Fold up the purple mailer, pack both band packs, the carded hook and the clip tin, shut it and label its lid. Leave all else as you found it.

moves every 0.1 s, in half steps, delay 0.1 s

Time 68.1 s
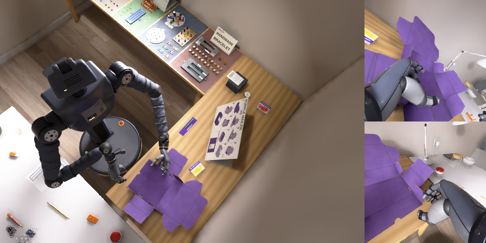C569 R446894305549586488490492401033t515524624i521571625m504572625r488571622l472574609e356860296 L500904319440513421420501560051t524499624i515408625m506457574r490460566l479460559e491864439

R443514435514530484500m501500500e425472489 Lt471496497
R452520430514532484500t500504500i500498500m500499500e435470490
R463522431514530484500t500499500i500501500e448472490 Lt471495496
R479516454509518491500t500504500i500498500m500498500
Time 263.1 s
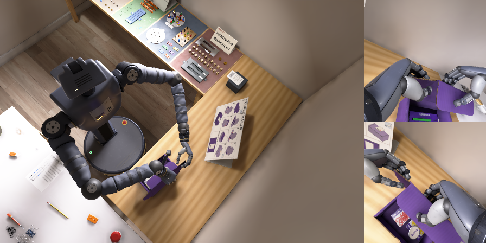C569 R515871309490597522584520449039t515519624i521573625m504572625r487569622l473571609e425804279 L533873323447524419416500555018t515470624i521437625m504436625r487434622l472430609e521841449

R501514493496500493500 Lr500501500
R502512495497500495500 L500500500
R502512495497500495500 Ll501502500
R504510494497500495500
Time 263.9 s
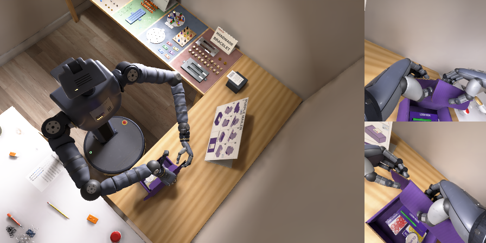C569 R516874307497598518585512448035t516522624i521571624m504572625r487569622l473571609e424805278 L534873323447524419416500555020t515471624i521436625m504436625r487435622l473433609e521841449

R503506492497500495500
R504506494497500495500t499503500 Lr501500500
R502506495
R500504496496500497500
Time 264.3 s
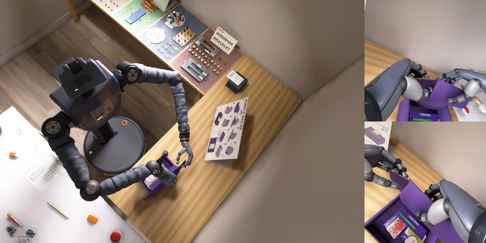C569 R516875306500599516585508449035t517522624i521571624m504572625r487569622l473571609e423806278 L534873323447524419416500555020t515470624i521436625m504436625r488435622l472433609e521841449

Ll500501500
hold
Rt499505499i500498500m500498500r500498500l500498500 Lr499501500
R499502498
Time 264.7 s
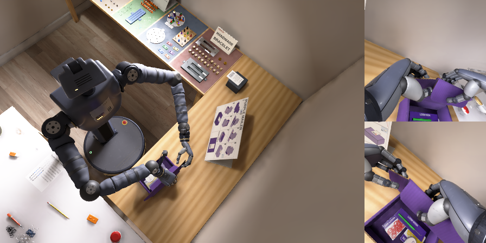C569 R516875306501599515585507449035t517522624i521571624m504572625r487569622l473571609e423806278 L534873323447524419416500555020t515470624i521436625m503436625r488435622l472433609e521841449

R497500499m500498500 Ll500502501
R496500502t499504500i500498500m500498500r500499500l500498500 Lr500501499
R496498502t499505500i500497500r500499500
R496498502t500506500i500496500m500498500 Ll501500500
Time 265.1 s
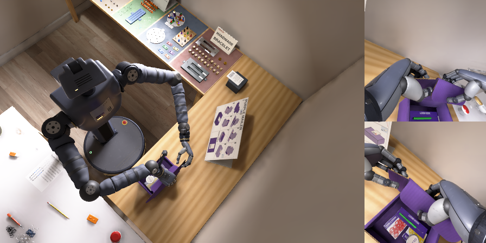C569 R516875306501599515585507448031t516525623i521571625m504570625r488567622l473569609e423806277 L534873323447524419416500555020t515470624i521436625m503436625r487436621l472434610e521841449

R496498502t500507499i500494499m500498500r500498500l500499500 Lr500499500
R496498504t500508499i500492499m500497500l500498500
R496498504t500510498i500490498m500496499r500498500
R496496504t500511497m500496499r500498500l500498500 Ll499499499
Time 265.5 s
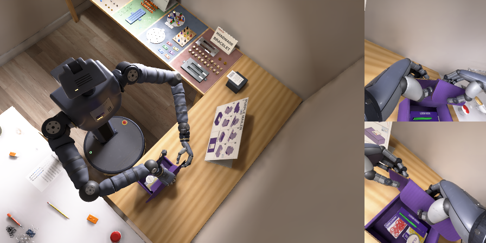C569 R515874307501599515585507448028t516526624i521570625m504568625r488565622l473567610e422806277 L534873323447524419416500555020t515470624i521436625m503436625r487435621l473434610e521841449

R496496504
R496496504t500502500i500499500m500500501r500501500 Ll499499500
R496494504t500497501i500502501m500502501l500501500
R490472503t500495501i500504500m500504500r500503500l500503500
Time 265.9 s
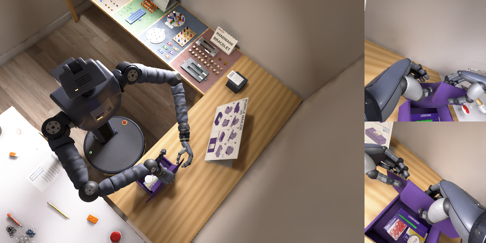C569 R514874308501599515585507448024t516529624i521569625m504567625r488564622l473565610e422806277 L534873323447524419416500555020t515470624i521436625m503436625r487435621l472433609e521841449

R482446505t500499500i500499500m500500499r500499500l500501500e487466488
R479430504t500501499i500500499m500500499r500501500l500501500e481456485
R478432505t500497500i500503500m500504500r500504500l500505500e486460489
R486456503i500505500
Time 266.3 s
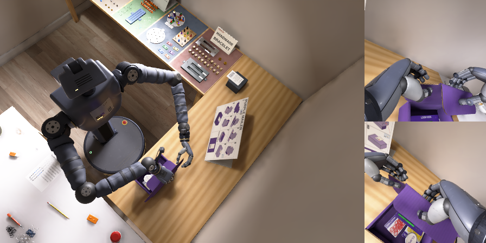C569 R511862308502599515585506448030t516526624i521571625m504569625r487566622l473567610e418798274 L533873323447524419416500555020t515471624i521436625m503436625r487435621l472433609e521841449

R496482500t500495500i500503500r500508500l500508500
Rm500502500l500506500
Rt499498500
hold
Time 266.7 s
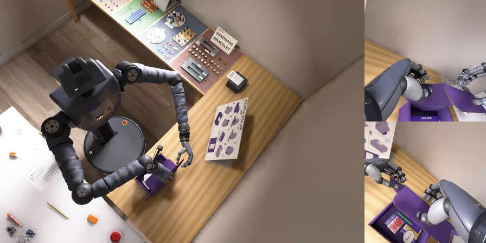C569 R510858308501599515585507448039t516520624i521575625m504574625r487574622l472576610e418797274 L534873323447524419416500555020t515471624i521436625m503436625r487435621l472433609e521841449

hold
hold
R501500502 L500498500
hold
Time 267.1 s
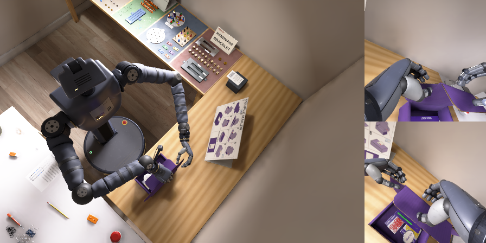C569 R509858309501599515585507448040t515519624i521575625m504574625r487575622l472577610e418797274 L534873323447524419416500555020t515471624i521436625m503436625r487435621l472433609e521841449

hold
hold
R473494491506510490500 L497502504502488499500t500502500i500498500m501497500r500498500l500498500
R451488482512520479500 L497504508504476498500t500505500i500495500m501495500r500495500l500496500
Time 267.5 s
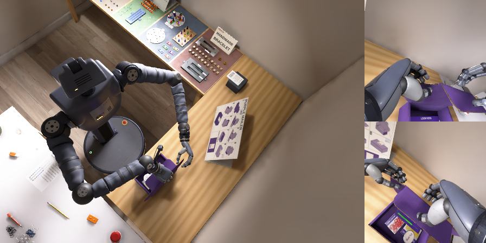C569 R508858308504599516584505446040t515520624i521575625m504574625r487575622l472577610e415797272 L534873323450524417415500552021t515471624i521435625m504436625r487435621l472433609e519842450

R438486475513524473500 L494506510506470499500m500495500l500495500
R438486475513524473500 L496504509506470499500t500504500i500496500m500496500r500496500e450552516
R441492476514524475500e412522477 L498506510505470497500t500503500i500497500m500497500r500497500l500497500e447552511
R444496477514524475500 L501506511504468498500e441554503
